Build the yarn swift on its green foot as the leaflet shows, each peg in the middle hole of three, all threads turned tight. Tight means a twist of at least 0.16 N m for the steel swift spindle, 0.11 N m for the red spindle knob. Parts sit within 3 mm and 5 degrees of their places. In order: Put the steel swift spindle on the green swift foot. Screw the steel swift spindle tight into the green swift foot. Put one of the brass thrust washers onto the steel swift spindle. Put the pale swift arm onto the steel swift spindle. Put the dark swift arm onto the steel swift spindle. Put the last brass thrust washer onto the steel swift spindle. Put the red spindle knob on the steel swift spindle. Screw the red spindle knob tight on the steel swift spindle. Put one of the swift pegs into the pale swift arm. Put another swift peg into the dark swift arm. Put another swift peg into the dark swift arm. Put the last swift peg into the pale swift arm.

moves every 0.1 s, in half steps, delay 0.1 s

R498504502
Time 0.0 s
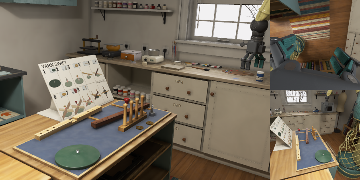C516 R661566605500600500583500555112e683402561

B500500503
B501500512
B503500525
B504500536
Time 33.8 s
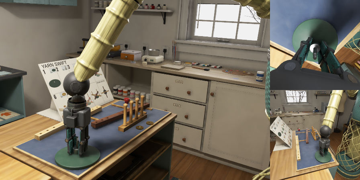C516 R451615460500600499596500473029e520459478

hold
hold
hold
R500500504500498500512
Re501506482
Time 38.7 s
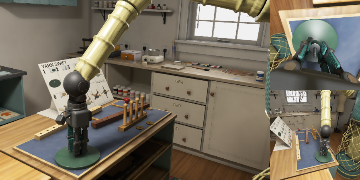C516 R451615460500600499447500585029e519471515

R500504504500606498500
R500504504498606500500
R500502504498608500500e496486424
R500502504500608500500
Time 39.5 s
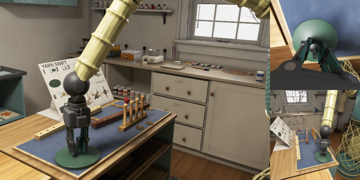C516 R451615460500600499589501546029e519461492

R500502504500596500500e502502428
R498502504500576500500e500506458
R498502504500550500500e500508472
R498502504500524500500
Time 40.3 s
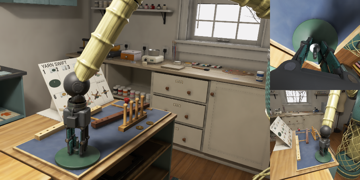C516 R451615460500600499597500477029e520460485

hold
hold
R500502502500500500512
hold
hold
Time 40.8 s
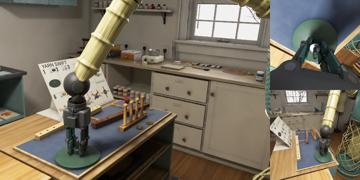C516 R451615460500600499597500477033e520460484

hold
R502502502
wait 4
R500502502
R500502500
hold
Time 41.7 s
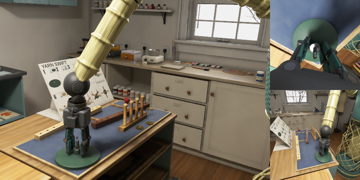C516 R451615460500600499597500477041e520459484

hold
R500484504e501498486
R500460506e506478498
R500432506e514456493
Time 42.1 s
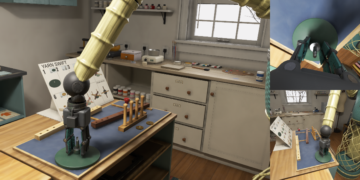C516 R451614459500600499597500477041e520458485

R506416508500498500500e523440487
R523418527500492500500
R541430552500486498506
R560448579498478498500
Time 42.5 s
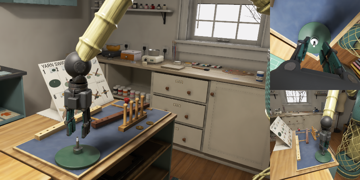C516 R453597462499600500598501480041e525444490

R575464596498472498500
R580476603500472498500e533450554
R582484601500472498500e533456554
R582490601500470498500e533462554
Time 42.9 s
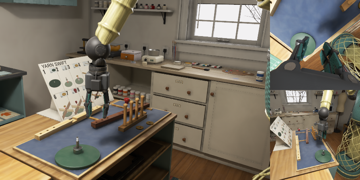C516 R468587481499600499600501499047e534430507

R580494603500470498500e533466550
R582500603500470498500e533472548
R582502603502470498500e533474546
R582504603502470498500
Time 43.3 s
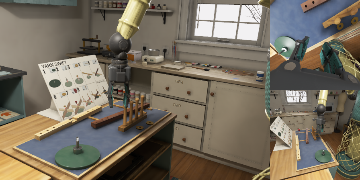C516 R487585502499600499598501522047e543422525

R580508603500470498500
R581514601500472498500
R579518601502472498500e530490540
R573524594502472500500e524496535
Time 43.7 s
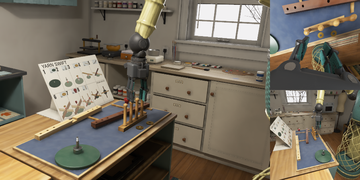C516 R505586524500600499590500544047e554420543

R566532582500476500500e513502521
R545544557500484498500
R522556531500492498500
R501578510
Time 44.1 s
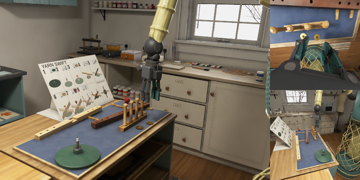C516 R519592540500600499581501558047e559424556

R490594497502500498500
R483584489
R483560487
R492532494
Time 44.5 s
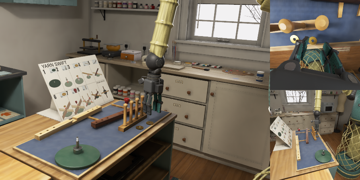C516 R522610544500600499580501560047e546437550

R500512502
hold
hold
hold
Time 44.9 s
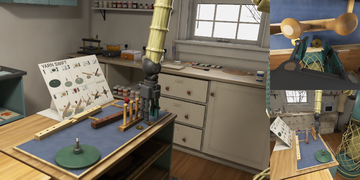C516 R519614541501600500580499560047e543440550

hold
hold
hold
R490506497
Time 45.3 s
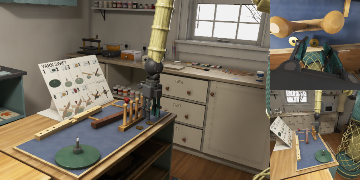C516 R521614543500600500580500560047e545440551

R486506493
R484506491
hold
hold
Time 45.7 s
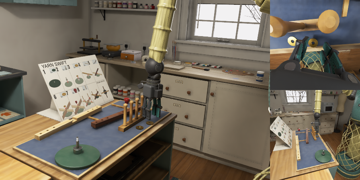C516 R522614543500600499580501560047e543441549

hold
R498520502
R498534500
R498538500
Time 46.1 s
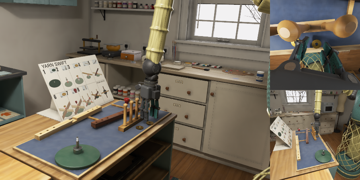C516 R519616541501600500580500560047e542442548

R500534502
R502520504
hold
R504510506498500502477
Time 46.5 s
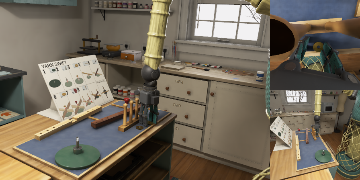C516 R518621540501600500580499560048e539446547

hold
R502512506498500500500
hold
hold
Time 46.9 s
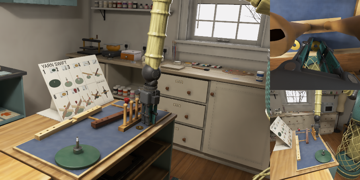C516 R519621541500600500580500560025e539446548

R500512504
hold
hold
R500498504
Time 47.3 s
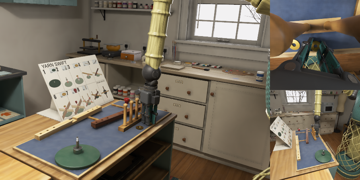C516 R519621541500600500580500560025e540446548

R500484504500500500522
R498470502e507458474
R498464500e511456479
R498478502
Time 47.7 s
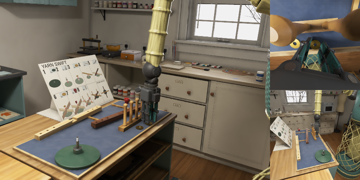C516 R519618541500600500580500560031e542442549

R496494504
hold
hold
hold
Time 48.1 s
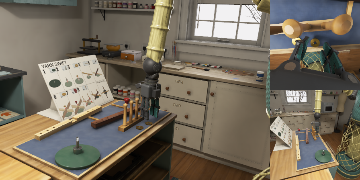C516 R519613541500600500580500560047e544439550

hold
hold
hold
R490506497
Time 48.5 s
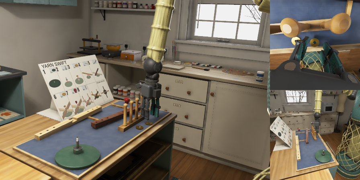C516 R520613541500600500580500560047e543440549

R488506495
hold
hold
hold
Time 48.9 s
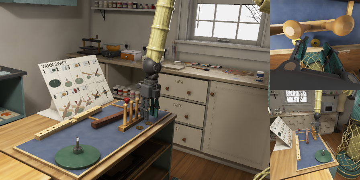C516 R519613541500600500580500560047e542440548

hold
hold
hold
hold
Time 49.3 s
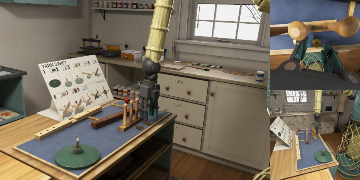C516 R518614540500600500580500560047e543440549

R500504504
hold
hold
hold
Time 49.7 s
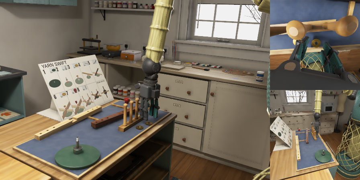C516 R518614540500600500580500560047e543440549

hold
hold
hold
hold
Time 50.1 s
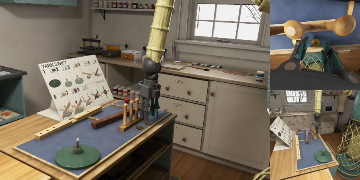C516 R519613541500600500580500560047e543440549

hold
hold
R496504500
hold
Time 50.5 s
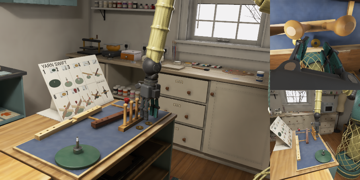C516 R519614541500600500580500560047e542441548

R500502502
hold
hold
hold
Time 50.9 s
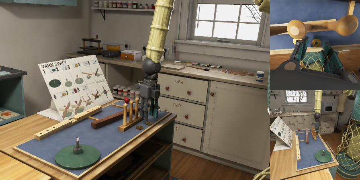C516 R519613540500600500580500560047e542440548

hold
hold
hold
hold
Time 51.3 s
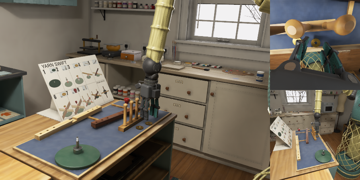C516 R519613541500600500580500560047e542440548

hold
hold
R498504502
hold
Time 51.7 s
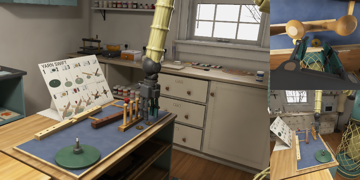C516 R519613541500600500580500560047e542440548

hold
hold
R498504502
R500504504
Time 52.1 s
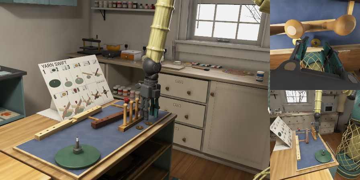C516 R519613541500600500580500560047e542440548

hold
hold
R498522504
R498540506
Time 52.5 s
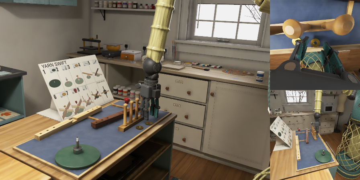C516 R519614541500600500580500560047e542440548

R498544504
R498536502
R498520502
hold
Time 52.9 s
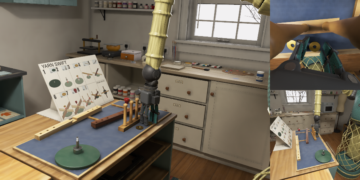C516 R519622542500600500580500560047e538447547

hold
R498504502500500500478
hold
hold
